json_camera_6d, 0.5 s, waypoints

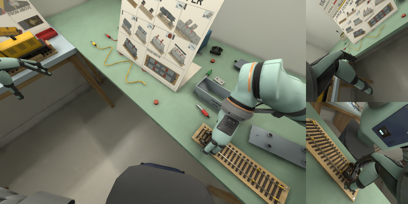R 182 118 346, 6 49 87, -61 71 -36, 60, tips 13 3 105, 18 74 105, 3 75 105. L -369 -56 351, 6 49 87, -42 80 -42, 81, tips 13 10 103, 18 -89 104, 3 -90 105. Base. Camera 1199, -6 -49 -87
{"right": {"position": [0.182, 0.118, 0.346], "rotation": [0.790, 0.509, -0.342, -0.611, 0.707, -0.358], "gripper": 0.060, "thumb": [0.013, 0.003, 0.105], "index": [0.018, 0.074, 0.105], "middle": [0.003, 0.075, 0.105]}, "left": {"position": [-0.369, -0.056, 0.351], "rotation": [0.906, 0.339, -0.252, -0.418, 0.803, -0.424], "gripper": 0.081, "thumb": [0.013, 0.010, 0.103], "index": [0.018, -0.089, 0.104], "middle": [0.003, -0.090, 0.105]}, "base": [0.000, 0.000, 0.000]}

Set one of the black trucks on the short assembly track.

{"right": {"position": [0.182, 0.118, 0.346], "rotation": [0.790, 0.509, -0.342, -0.611, 0.707, -0.358], "gripper": 0.045, "thumb": [0.013, 0.010, 0.105], "index": [0.018, 0.066, 0.105], "middle": [0.003, 0.066, 0.105]}, "left": {"position": [-0.369, -0.056, 0.351], "rotation": [0.906, 0.340, -0.251, -0.418, 0.803, -0.424], "gripper": 0.081, "thumb": [0.013, 0.010, 0.103], "index": [0.018, -0.089, 0.104], "middle": [0.003, -0.089, 0.105]}, "base": [0.000, 0.000, 0.000]}
